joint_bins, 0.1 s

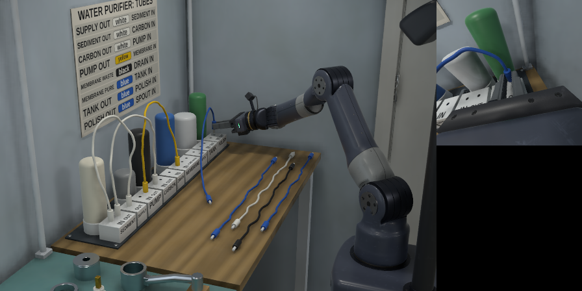R joints 40 48 68 100 39 -114, 688 -349 888, 97 0 -24, -1 -100 -1, 14. Torso joints 300. Base. Camera -53 1498 1526, 35 -87 -34, -93 -37 0

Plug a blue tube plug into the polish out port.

128 128 129 129 128 127 1 128 128 128 128
